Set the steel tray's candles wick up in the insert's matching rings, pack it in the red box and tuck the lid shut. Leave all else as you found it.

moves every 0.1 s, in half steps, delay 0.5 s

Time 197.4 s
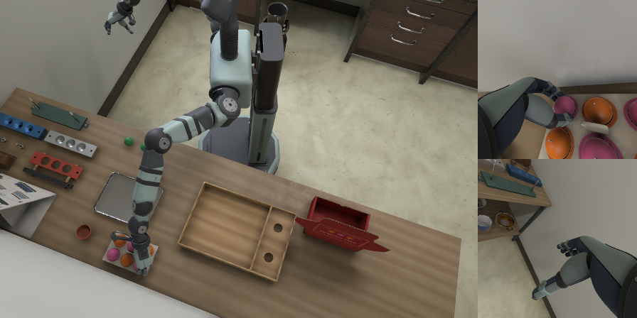C565 R376787534500600500400500498081t513490603i518589604m503590605r489590602e454730577 L417828290473596489463500593032t512484605i520439606m505439605r491464547e441753383

L502500502i500499500m500499500
L502494502
L502476502t500501500i500499500m500498500
L500450502i500499500
L499428504500502500500t500505500i500495500m500495500r500500501e504466513
L499418506498506500500t500507500i500492500m500492500r500501504e504464517
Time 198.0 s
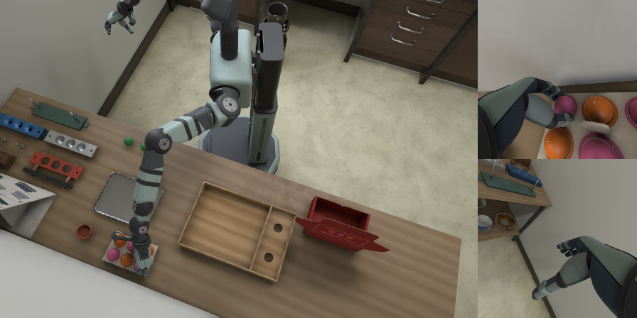C565 R376787534500600500400500498081t513490603i518589604m503590605r489590602e454730577 L417829290473596489463500593034t513485605i520439605m505439605r491464547e440753383

L490430513496520497500i499492500
L483448520493534495500r500501505
L476468525491544495500r500501505
L474484527491548495500
L472492528491550493500r500500503
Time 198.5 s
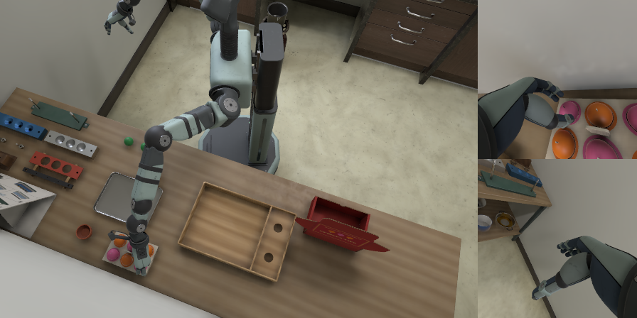C565 R376787534500600500400500498081t513490603i518589604m503590605r489590602e454729577 L417820290473596489464500593039t513487605i521436606m505435605r491464547e441748384

L472494526489550492500
L474494525491546495500
L479498523493538495500
L488510516494526497500
L495522509496516497500
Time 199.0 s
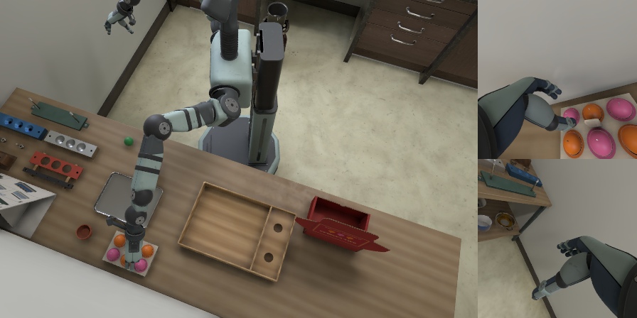C565 R376787534500600500400500498081t513490603i518589604m503590605r489590602e454729577 L412809295474596492494507600052t513493605i520428606m505429605r492466554e442741389

L499518504
hold
hold
hold
hold
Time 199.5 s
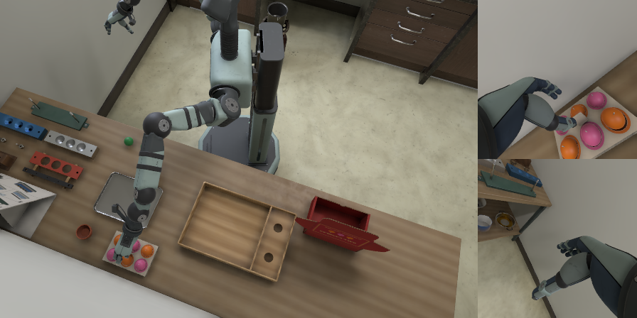C565 R376787534500600500400500498081t513490603i518589604m503590605r489590602e454729577 L406809301476597493530514594052t513493605i520428606m505429605r492466555e441740391

L497500508499510496500
L490500513495522491500
L486500516494532485500
L481500520493540481500e490518499
L479502523491544479500
L476504525489546476500
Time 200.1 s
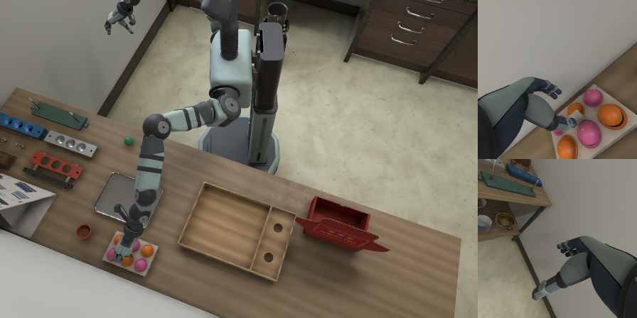C565 R376787534500600500400500498081t513490603i518589604m503590605r489590602e454729577 L405811301477597493533515593052t513493605i520428606m505429605r492466556e441741390

L476502525489548476500
L478502525489548478500
L481502524491546479500
L481506524491544479500
L485522518494532485500
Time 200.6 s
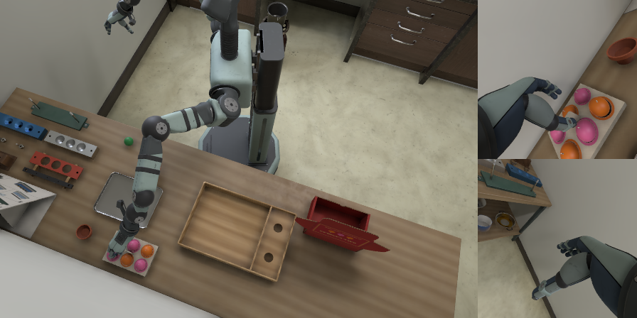C565 R376787534500600500400500498081t513490603i518589604m503590605r489590602e454729577 L401812306490599492564512576052t513493605i520428606m505429605r492466556e439745390

L492540511497518492500
L499550506499508496500
L502548502
L502542502
L502536502
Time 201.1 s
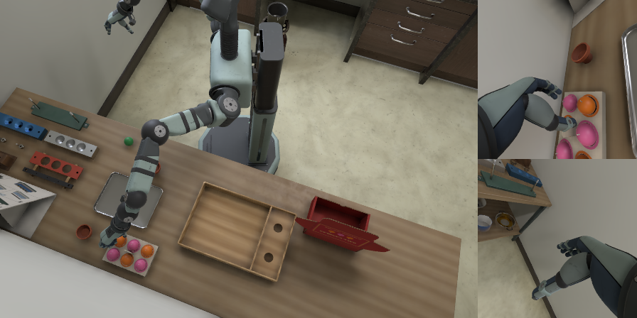C565 R376787534500600500400500498081t513490603i518589604m503590605r489590602e454729577 L396814311505599484589503545052t513493605i520428606m505429605r492466556e438748388

L502520502
hold
hold
hold
hold
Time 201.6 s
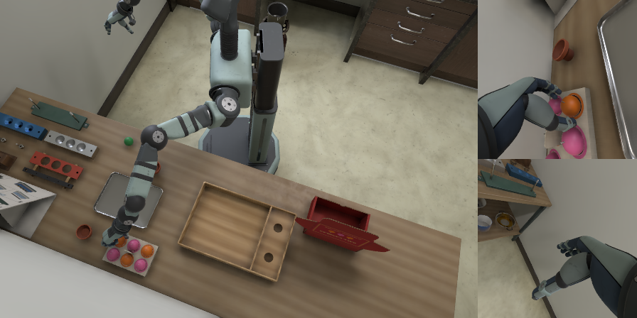C565 R376787534500600500400500498081t513490603i518589604m503590605r489590602e454729577 L394825312508598482593500537052t513493605i520428606m505429605r492466556e436755387

L502498502t500499500i500501500m500502500
Lt500496500i500504500m500505500
Lt500492500i500508500m500508500
Lt500490500i500510500m500510500
Lt500489500i500511500m500511500
Lt500489500i500511500m500510500
Lt500497499i500501499m500500499
Lt501492498i499502499m500501499r500500498
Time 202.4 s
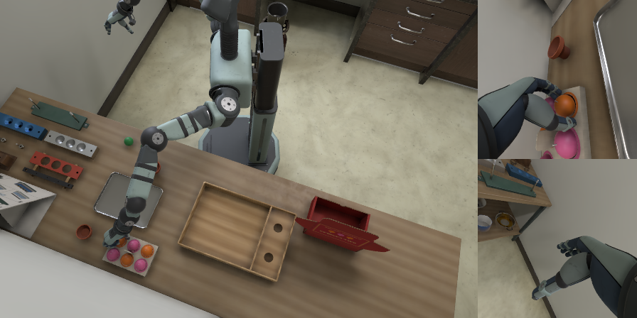C565 R376787534500600500400500498081t513490603i518589604m503590605r489590602e454729577 L394828312507598482593500537047t513491605i520431606m505432605r492466556e436757387

Lt502487497i499504498m500503498
Lt501488498r500500497
Lt501488498i499508499m500507498
Lr500500498
Lr500500498
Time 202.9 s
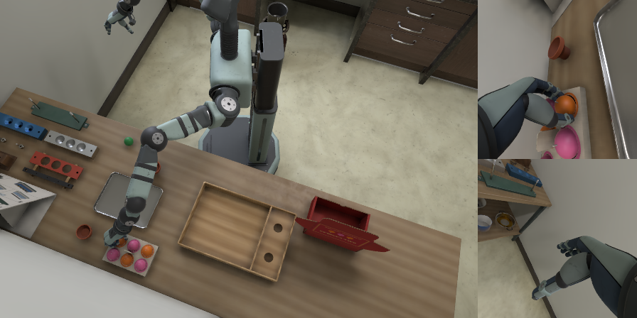C565 R376787534500600500400500498081t513490603i518589604m503590605r489590602e454729577 L394828313507598482593500537034t512486606i520439606m505440606r492466556e436757387

hold
Lr500500498
hold
L502496502502500500500r500499498
L504486501507500505500
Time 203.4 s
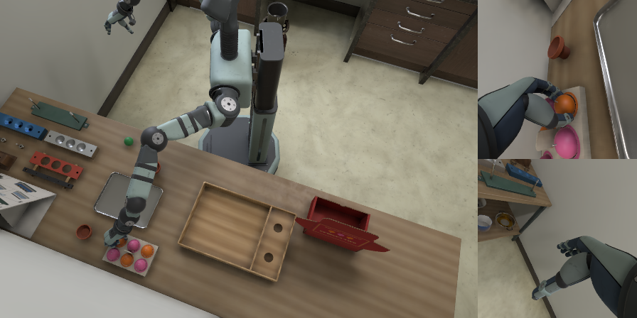C565 R376787534500600500400500498081t513490603i518589604m503590605r489590602e454729577 L394828312507598482593500537033t513484605i520438606m505439605r492466552e436757387

L504476501513500510500
L504474499522500515500r500499498
L502476498526500518500
L505478497524500515500
L504482499518500513500
L504490501511500508500
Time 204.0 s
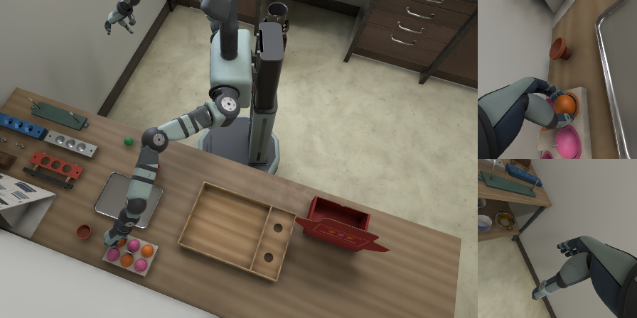C565 R376787534500600500400500498081t513490603i518589604m503590605r489590602e454729577 L395827312505599485593501537033t513484605i520438606m505439605r492465549e437756386

L501494504
hold
hold
L502510502
L502524502
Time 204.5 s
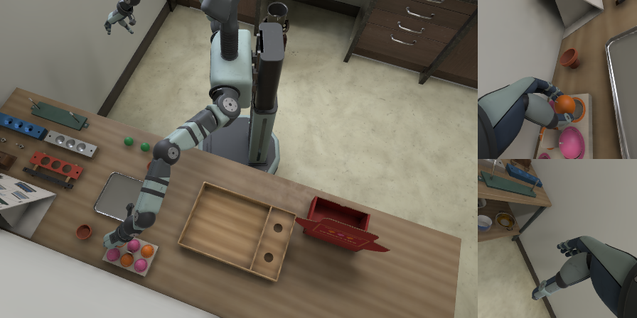C565 R376787534500600500400500498081t513490603i518589604m503590605r489590602e454729577 L395822312493600504593505538033t513484605i520438606m505439605r491464547e448756374

L502526502
L502522502
L502516502
L502514502
L502506502
